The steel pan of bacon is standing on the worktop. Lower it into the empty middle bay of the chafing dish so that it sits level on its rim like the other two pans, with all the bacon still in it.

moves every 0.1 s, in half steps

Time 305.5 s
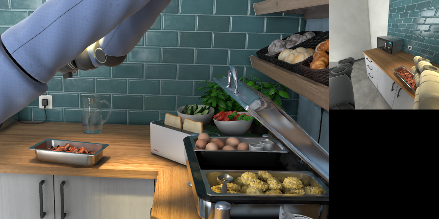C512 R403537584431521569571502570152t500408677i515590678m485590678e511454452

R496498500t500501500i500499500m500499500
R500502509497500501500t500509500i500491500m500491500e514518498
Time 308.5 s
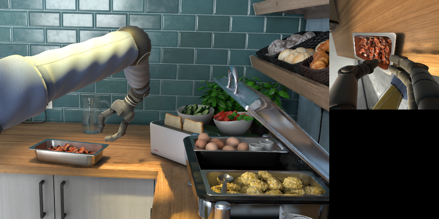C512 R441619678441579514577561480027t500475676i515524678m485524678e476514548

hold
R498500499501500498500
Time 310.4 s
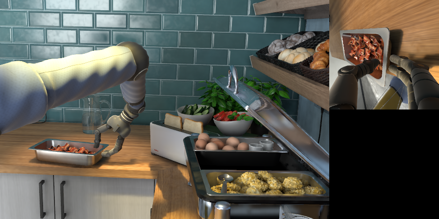C512 R437637678441580514577561481028t500474677i515524678m485524678e474527551

R488528501
R491524500
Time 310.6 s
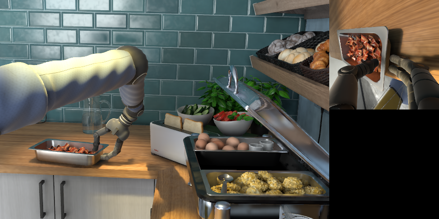C512 R436640678441580514577561481028t500474677i515524678m485524678e474530552

R496512500
hold
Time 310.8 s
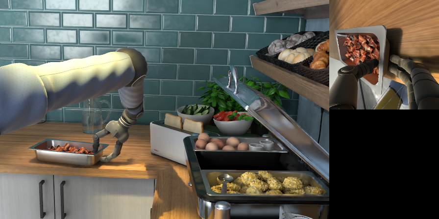C512 R436643678441580515577560481028t500474677i515524678m485524678e473531552

hold
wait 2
Rt500504500i500496500m500496500
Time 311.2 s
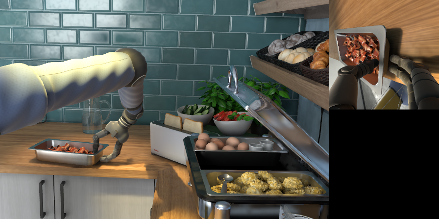C512 R436643678441580515577560481028t500474677i515524678m485524678e473531552

Rt500505500
Rt500505500i500496500m500496500
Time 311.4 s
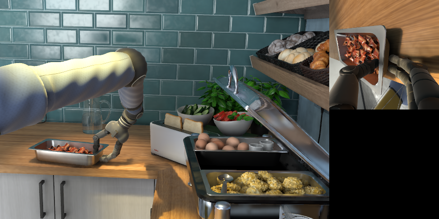C512 R436643678441580515577560481022t500477677i515522678m485522678e473531552

Rt500505500i500496500m500496500
Rt500505500i500496500m500496500
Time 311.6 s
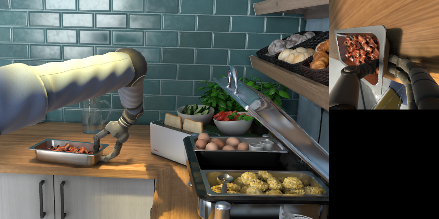C512 R436643678441580515577560481016t500481677i515519678m485519678e473531552

Rt500505500i500496500m500496500
Rt500505500i500496500m500496500
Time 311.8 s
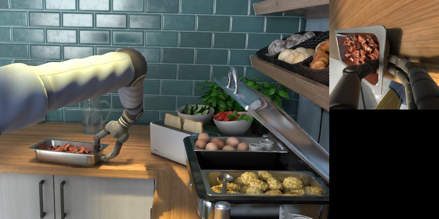C512 R436643678441580515577560481011t500484677i515517678m485517678e473531552

Rt500505500i500496500m500496500
Rt500500499i500496500m500496500
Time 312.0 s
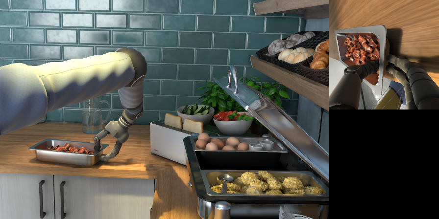C512 R435642678441580515577560481007t500485677i515515678m485515678e473531552

R499498497t500499499i500495500m500495500
Rt500499500i500495500m500495500
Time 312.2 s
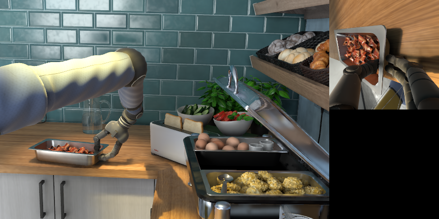C512 R435643678441580515577560481006t500484676i515512678m485512678e473531552

Ri500495500m500495500
Rt500504499i500498499m500498499
Rt500514494i500491496m500491496
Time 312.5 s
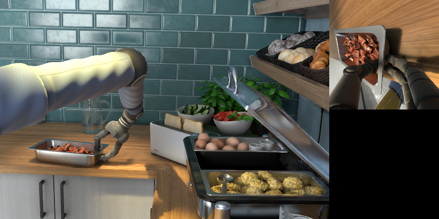C512 R436643678441580515577560481005t500484677i515511678m485511678e473531552

Rt500523488i500484492m500485492
Rt500524487i500482491m500482491
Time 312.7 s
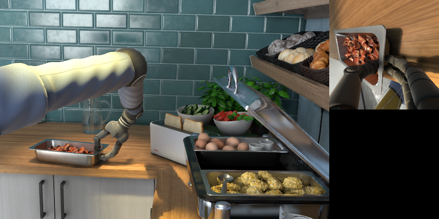C512 R435643678442580515577560481002t500486676i515510678m485510677e473531552

Rt500524488i500481491m500481491
hold
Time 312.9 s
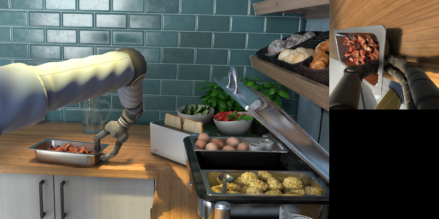C512 R435643678442580514578560480001t500487676i515510677m485510677e473530552

R499494497t500523488m500482492
R499482497502500505500
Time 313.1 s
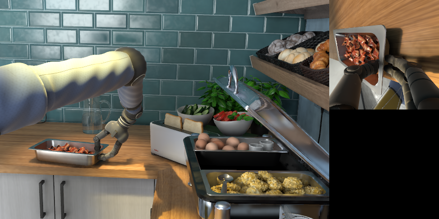C512 R435643678442580514578559480001t500487676i515510677m485510677e473530552

R500466496503500508500
R500448491503500508500
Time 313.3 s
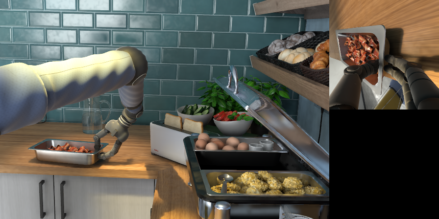C512 R435640678441579515577561480002t500486676i515510678m485510678e474529551

R500434487503500508500
R499426484502500510500
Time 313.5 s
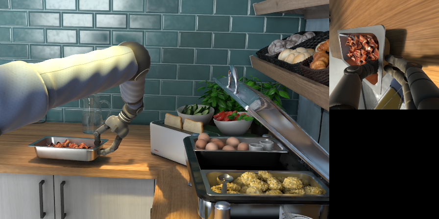C512 R435635677441579515577561481002t500486676i515510678m485510678e476524549

R498428486
R497444487503500508500
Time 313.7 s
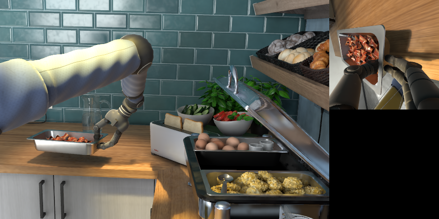C512 R435629676440579515576562481002t500486676i515510678m485510678e478519547

R498460490
R498478495
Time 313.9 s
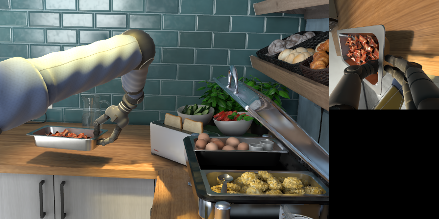C512 R435624674440578516576562481002t500486676i515510678m485510678e479516546

R499488497
R498494499502498510500
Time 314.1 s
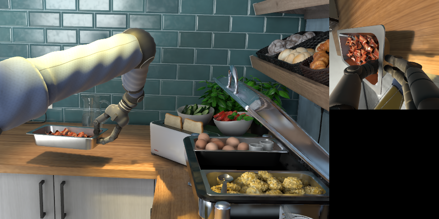C512 R435623674440578515576562481002t500486676i515510678m485510678e479516546

hold
R499494497504500511500
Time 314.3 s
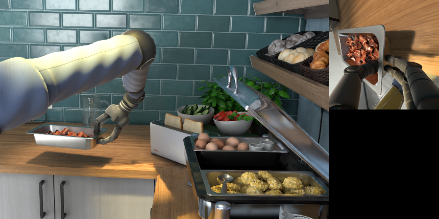C512 R435623674438577515575563481002t500486676i515510678m485510678e480517546

hold
hold
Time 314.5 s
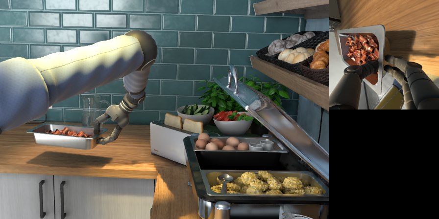C512 R435623674438577516574564481002t500486676i515510678m485510678e481517545

hold
hold
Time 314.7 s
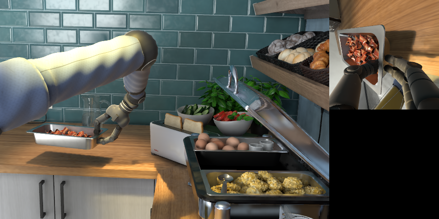C512 R435623674438577516574564482002t500486676i515510678m485510678e481517545

R496494498
R496494498
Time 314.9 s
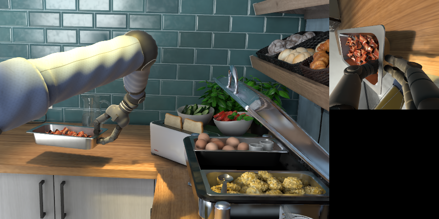C512 R435623674438577516574564482002t500486676i515510678m485510678e481518545

R496492498503500508500
hold
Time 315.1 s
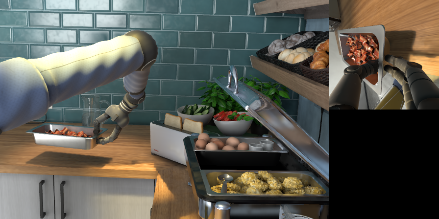C512 R435623674437576516574565482002t500486676i515510678m485510678e481518545

hold
hold
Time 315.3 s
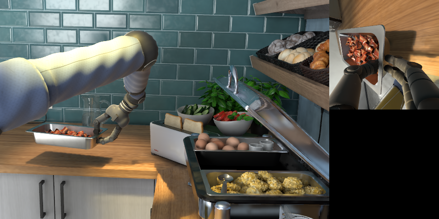C512 R435623674437576516574565482002t500486676i515510678m485510678e481518545

R505486494502506505500
R516474490502514505500
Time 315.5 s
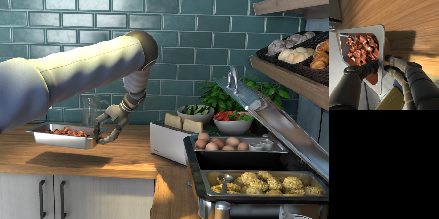C512 R435622674438576517574565481002t500486676i515510678m485510678e482517544

R530458484502522505500
R537450476502528505500
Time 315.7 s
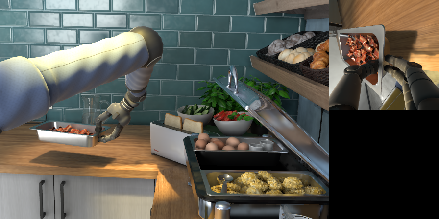C512 R438619673439577521572564475002t500486676i515510678m485510678e486514540

R542444470502534505500
R542442465499538506500
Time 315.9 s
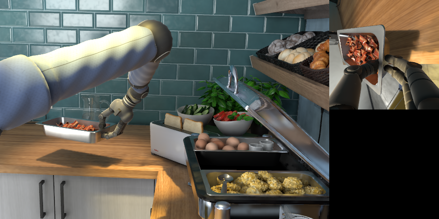C512 R443614670443577529569564466002t500486676i515510678m485510678e493509534

R539440464501538507500
R535444462502538505500
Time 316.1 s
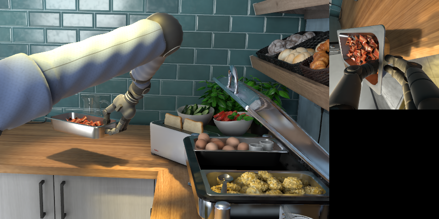C512 R447608667447577536563564456002t500486676i515511678m485510678e499504526

R532446458502538505500
R530448455502538505500
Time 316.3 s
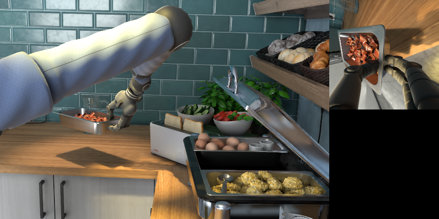C512 R451603663453577543557564447002t500486676i515511678m485510678e505500518

R527450451503538504500
R525452450504536504500
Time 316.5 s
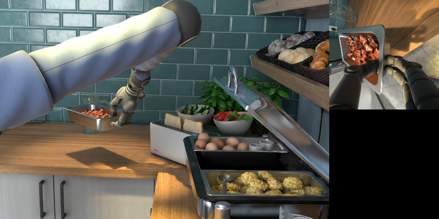C512 R454600659458577547551563441002t500486676i515511678m485510678e509496511

R522452448504536504500
R519454445504538504500
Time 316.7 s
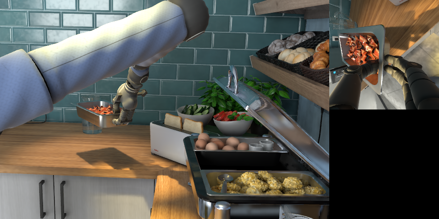C512 R458594652467577554540563434002t500486676i515510678m485510678e513492504

R517456444503538504500
R514458442503538504500e512462450
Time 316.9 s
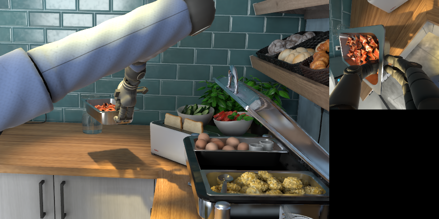C512 R460590646475578558530563428002t500486676i515510678m485510678e515489497

R513460439504538504500e507458452
R512462437505538503500e508468453
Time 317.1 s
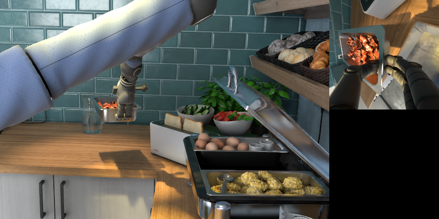C512 R462587642481578560522563425002t500486676i515511678m485510678e515482492

R514466433505538503500e509478455
R515466431505538503500e505478460
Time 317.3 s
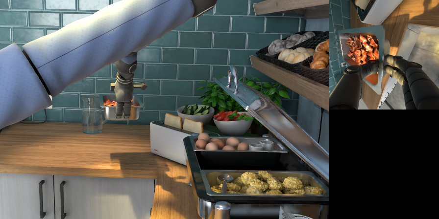C512 R463584635489578562511563423002t500486676i515511678m485511678e515478487

R513468430506538501500e500476464
R510470427504538500500e494470468
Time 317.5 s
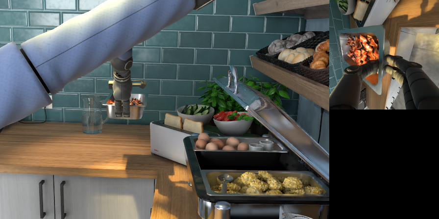C512 R466581628498578563499563422002t500486676i515511678m485511678e515474483

R510472427504538500500e489468474
R511474425504538500500e484466478
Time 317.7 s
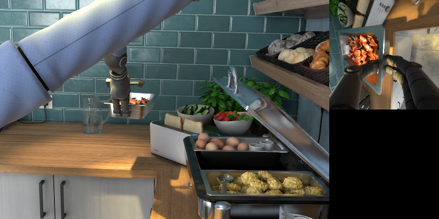C512 R468578618509578562486562423002t500486676i515511678m485510678e513469480

R512478423505538498500e480466483
R511482420505538498500e475464487
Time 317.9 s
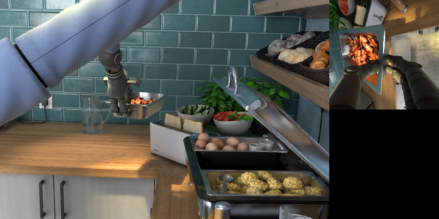C512 R469576612515578561477562425002t500486676i515511678m485510678e511464477

R512484419504538500500e471464492
R515486418503538499500e466462496
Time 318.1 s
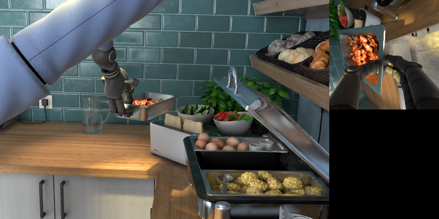C512 R471574601525578557464562430002t500486676i515511678m485511678e509459475

R517490417504538497500e463466502
R517492417502538496500e462468505
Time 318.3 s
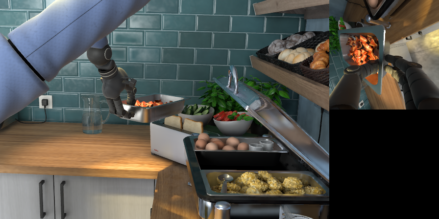C512 R473574592533578553455562436002t500486676i515511678m485511678e505455474

R521492419502538496500e461470507
R524494418502540496500e461472510
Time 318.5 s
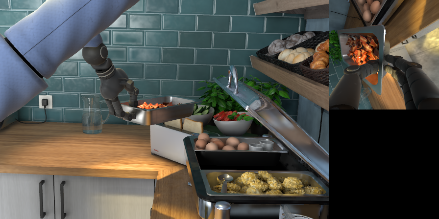C512 R476573584539579547447561442002t500486676i515511678m485511678e502451473

R525496419502540496500e461474510
R525496421502538496500e443460511
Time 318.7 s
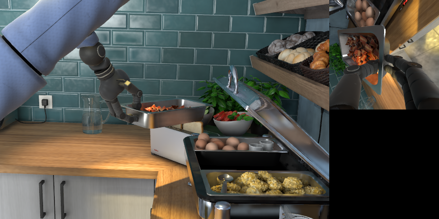C512 R479574575546579541438561450002t500486676i515511678m485511678e500448473

R525496423502538496500e428448513
R525496425502540496500e438460516
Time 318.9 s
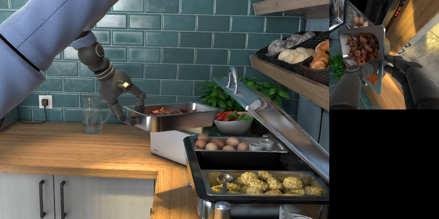C512 R482574567550579534432561459002t500486676i515511678m485511678e494442472

R525500429499540497500e445472519
R524504431499540497500e430466523
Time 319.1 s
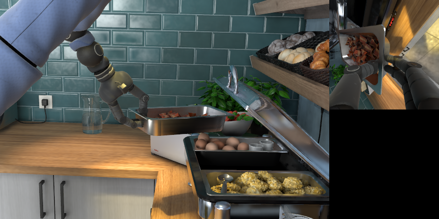C512 R485574559554580526426560469002t500486676i515511678m485511678e490438472

R521504437499540497500e434472529
R519504440499538497500e457492532
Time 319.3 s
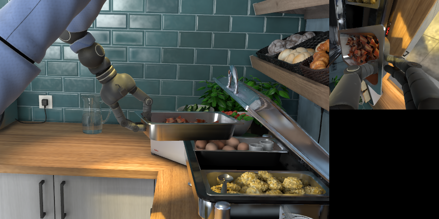C512 R487575552557580517422559479002t500486676i515511678m485510678e484434472

R532512451498536499500e489512530
R548518462500532500500e508526524
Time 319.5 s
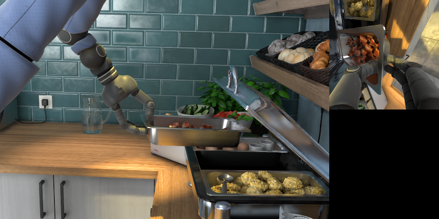C512 R490577547558581509419558489002t500486676i515511678m485510678e484434473

R564520476500524500500e522534514
R572516487501512498500e529538504
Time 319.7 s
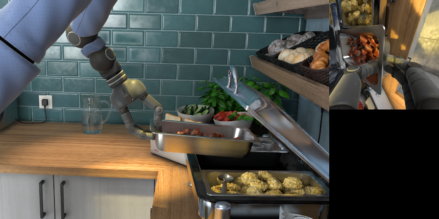C512 R497580544556583503418556497002t500486676i515511678m485510678e488437472

R567510496501504498500e529534501
R557506498e524530501
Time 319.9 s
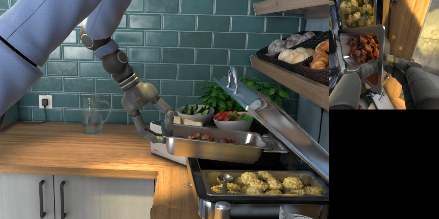C512 R505582543555583501417555499002t500486676i515511678m485510678e493439469

R546504498500500496500e515528505
R533502501e509526509
